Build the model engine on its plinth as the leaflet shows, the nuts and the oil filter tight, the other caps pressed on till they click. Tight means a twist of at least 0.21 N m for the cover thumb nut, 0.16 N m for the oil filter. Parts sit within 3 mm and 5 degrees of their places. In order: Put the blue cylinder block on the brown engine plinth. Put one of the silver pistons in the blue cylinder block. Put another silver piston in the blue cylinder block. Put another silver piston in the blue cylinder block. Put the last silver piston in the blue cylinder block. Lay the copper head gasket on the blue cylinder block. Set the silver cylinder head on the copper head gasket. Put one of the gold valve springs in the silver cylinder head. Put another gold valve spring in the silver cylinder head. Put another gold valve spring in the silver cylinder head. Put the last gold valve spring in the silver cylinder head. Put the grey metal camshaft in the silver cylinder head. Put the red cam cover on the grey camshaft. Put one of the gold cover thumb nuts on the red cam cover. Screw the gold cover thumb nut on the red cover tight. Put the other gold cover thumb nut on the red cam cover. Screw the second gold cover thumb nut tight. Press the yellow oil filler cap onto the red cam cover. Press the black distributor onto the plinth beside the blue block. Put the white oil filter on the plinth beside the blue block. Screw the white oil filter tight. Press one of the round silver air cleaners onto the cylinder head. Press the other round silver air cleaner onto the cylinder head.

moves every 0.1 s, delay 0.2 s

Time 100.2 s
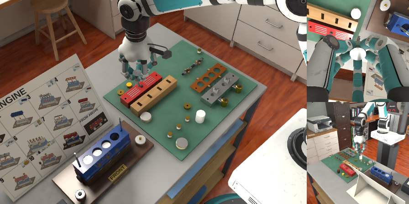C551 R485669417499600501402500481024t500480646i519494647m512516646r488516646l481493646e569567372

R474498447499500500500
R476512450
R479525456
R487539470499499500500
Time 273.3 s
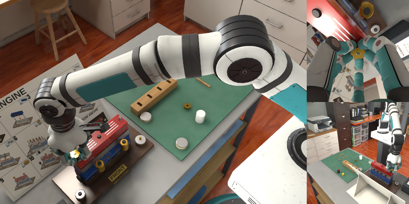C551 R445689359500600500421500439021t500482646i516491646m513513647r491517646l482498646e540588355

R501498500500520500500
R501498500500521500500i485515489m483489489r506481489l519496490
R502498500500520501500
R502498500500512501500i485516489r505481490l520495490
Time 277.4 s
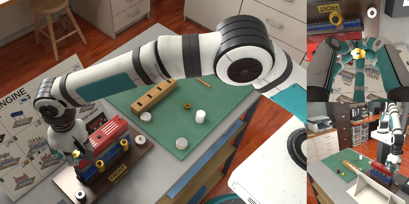C551 R445689359500600500404500529021t500482646i515490646m515512646r494518646l482497646e540588355

R502498501500517501500t500514492i489516491m479490488r502477489l522496489
hold
Ri489518491r499476489l522494489
R502498500500501500500i490519490m481490488r498475488l522493488
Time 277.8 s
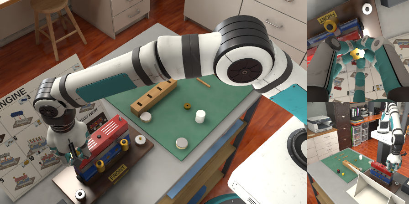C551 R445690359499600500413499549020t500482646i514489646m512513646r495518646l482498646e540587355

Ri490520490
Rt500508497i494508496m491494495r500487495l511499495
R502498501t500501500i499498500m501499500r501500500l500502500
Rt500499500i499498500m501500500r501501500l500502500
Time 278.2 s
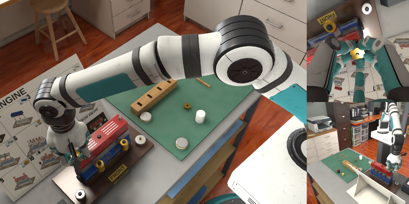C551 R445689359500600500413500549021t500481647i515491646m512514646r494518646l481496646e540588355

Ri500499500m501500500r499500500l500501500
Rt500500499i500500499m500500499r499500499l499500499
Rt500499499i500500499m500501499r498500499
Rt500496499i504499499m502504499r496504499l495498499
Rt500494500i508501500m502507500r493503501l495497501
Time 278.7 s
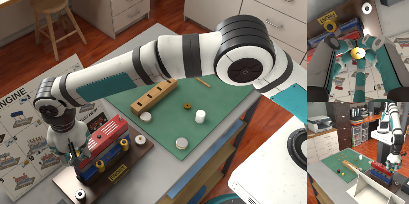C551 R445689359500600500413500549025t500479647i517488646m514515646r494520646l480497646e540588355

Ri508502500m501505500r493502501l496496501
Ri505503501m500503501r495500501
Rt500499500r497499500
Rt500501500l500499500
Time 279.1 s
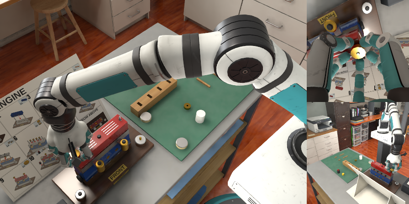C551 R445689359500600500413500550035t500474647i524490646m516520646r487522646l475493646e540588355

Rt500501500
Rr499500500
hold
Rt500503500i497502500m497497500r501497500l503501500
Rt500507500i493503500m495494500r504495500l507502500
Rt500510500i491503500m494492500r506492500l510503500
Rt500505500i495502500m496495500r503496500l505501500
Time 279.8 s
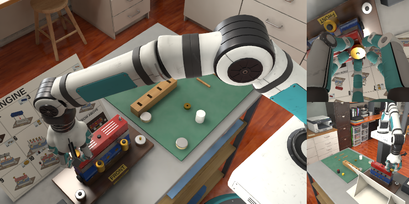C551 R445689359500600500413500549032t500476647i524492647m514520647r485520646l477493647e540588355

Rt500500499i499500499m499499499r500500499l503501499
Rt500507496i491503495m494492494r505493495l509503495
Rt500513494i483505491m490485490r510486491l516505491
Rt500517491i478507487m487481486r513482488l521507487
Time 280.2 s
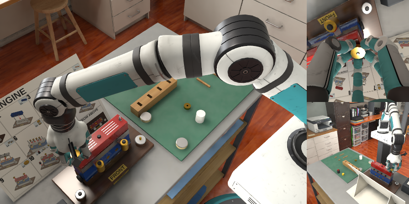C551 R445689359500600500413500549024t500480647i520494647m511516648r488517647l481494647e540588355

Rl521506487
Rr513484488
R501498500500505500500m487482487
R501498500500513500500
R501498500500518500500
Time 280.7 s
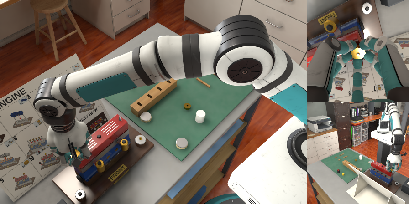C551 R445690359500600500414500550020t500482646i518494646m511515646r489515646l483495646e540588355

R501498500500520500500i480509487l521503487
R501498500500521501500
R501497500500521501500i481511488m483485487r508482489l522499488
R501497499500520500500
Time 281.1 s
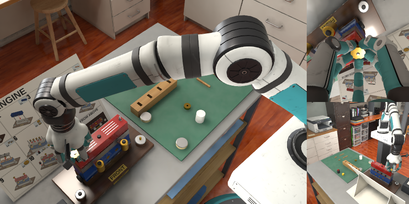C551 R445690359500600500432500574020t500482647i518492646m514512646r493516645l482498646e540588355

R501497499500520500500i481513487m479488487r505481489l522495488
R501497500500521501500i482515487l523492488
R501497500500522501500m477489487r503480489l523491488
R501497500500517500500i483516487l523491488
